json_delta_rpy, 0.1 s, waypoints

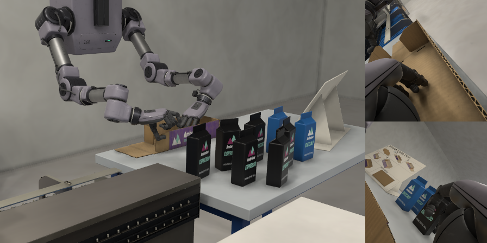R 710 -161 883, 42 49 -77, 51 57 64, 33, tips 15 13 111, 24 79 112, 5 44 75, -11 40 67, -27 37 59. L 594 63 816, -4 -3 -100, 0 100 -3, 96, tips 16 10 123, 26 -105 124, 5 -106 125, -16 -106 122, -40 -102 103. Base. Camera 1880 -1417 1354, -65 72 -24, 74 67 3

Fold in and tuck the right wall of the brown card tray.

{"right": {"position": {"x": -28.2, "y": 1.4, "z": -10.0}, "rotation": {"roll": -0.1, "pitch": -0.5, "yaw": 2.5}, "grip": 0.34, "thumb": {"thumb_x": 0.0, "thumb_y": -0.2, "thumb_z": 0.0}, "middle": {"middle_x": 0.0, "middle_y": 0.0, "middle_z": 0.1}, "ring": {"ring_x": 0.0, "ring_y": 0.0, "ring_z": -0.1}, "little": {"little_x": 0.1, "little_y": -0.4, "little_z": 0.8}}, "left": {"position": {"x": -6.2, "y": 4.4, "z": -16.8}, "rotation": {"roll": 3.1, "pitch": 0.8, "yaw": 1.3}, "grip": 0.90, "thumb": {"thumb_x": 0.3, "thumb_y": -1.6, "thumb_z": 0.4}, "index": {"index_x": -0.1, "index_y": 1.3, "index_z": 0.5}, "middle": {"middle_x": 0.0, "middle_y": 10.3, "middle_z": 3.0}, "ring": {"ring_x": -0.2, "ring_y": -0.4, "ring_z": 0.0}, "little": {"little_x": 0.4, "little_y": 0.9, "little_z": 0.1}}, "base": {"forward": 0.4, "left": 0.3, "turn_left": 0.0}}
